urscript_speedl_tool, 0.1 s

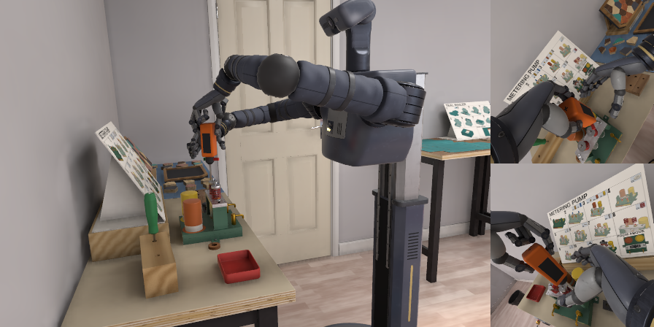R -135 179 1167, 22 42 -88, -97 0 -24, 85, tips 15 -3 124, 21 96 126, 4 97 125, -13 97 121, -28 98 105. L -125 118 1117, -2 100 2, 98 2 -22, 36, tips 15 -21 124, 24 -72 125, 6 -72 125, -10 -43 56, -22 -42 51. Base. Camera 426, -1 20 98, 100 5 0

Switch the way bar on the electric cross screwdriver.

speedl(in_tool([0.000, 0.000, 0.000, 0.00, 0.00, 0.00]), a=5) # right
rq_move(28) # right
set_thumb([0.000, 0.000, 0.000]) # right
set_index([0.000, 0.000, 0.000]) # right
set_middle([0.000, 0.000, 0.000]) # right
set_ring([0.000, 0.000, 0.000]) # right
set_little([0.000, 0.000, 0.000]) # right
speedl(in_tool([0.016, -0.002, 0.003, 0.00, 0.00, 0.00]), a=5) # left
rq_move(199) # left
set_thumb([0.000, 0.000, 0.000]) # left
set_index([0.000, 0.000, 0.000]) # left
set_middle([0.000, 0.000, 0.000]) # left
set_ring([0.000, 0.000, 0.000]) # left
set_little([0.000, 0.000, 0.000]) # left
set_base([0.000, 0.000, 0.00])
